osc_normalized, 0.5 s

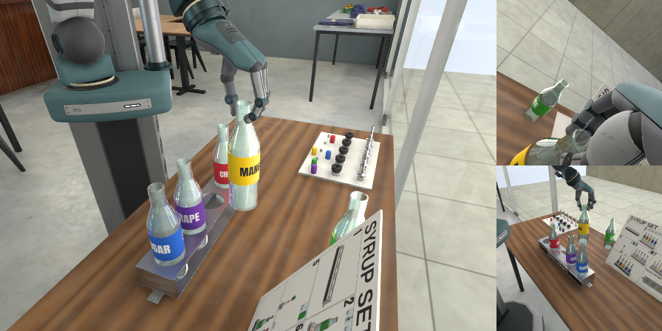R 480 331 317, 0 0 -100, 80 60 0, 19, tips 15 30 124, 24 64 126, 6 64 125. Base. Camera 935 236 506, -82 18 -54, 22 97 -1

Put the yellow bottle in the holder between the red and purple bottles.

[-0.480, -0.288, -0.259, 0.006, 0.000, 0.030, 0.91, 0.000, 0.000, 0.000, 0.000, 0.000, 0.000, 0.000, 0.000, 0.000, 0.000, 0.000, 0.000]
